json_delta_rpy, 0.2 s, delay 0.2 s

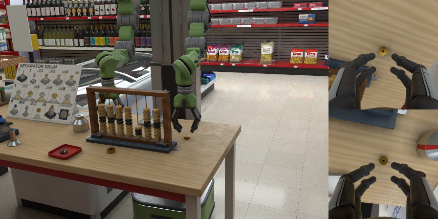R 456 -134 855, 0 0 -100, 11 -99 0, 36, tips 18 -26 146, 18 26 147, -18 26 147, -18 -26 146. L 532 251 855, 1 0 -100, -17 99 0, 36, tips 18 26 147, 18 -26 147, -18 -25 146, -18 26 146. Base. Camera 1823 639 1372, -89 -33 -31, -33 94 -5

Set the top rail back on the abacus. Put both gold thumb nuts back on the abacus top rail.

{"right": {"position": {"x": -0.2, "y": -1.6, "z": -16.3}, "rotation": {"roll": -0.5, "pitch": 0.3, "yaw": 0.0}}, "left": {"position": {"x": 0.3, "y": -1.4, "z": -17.7}, "grip": 0.29}}
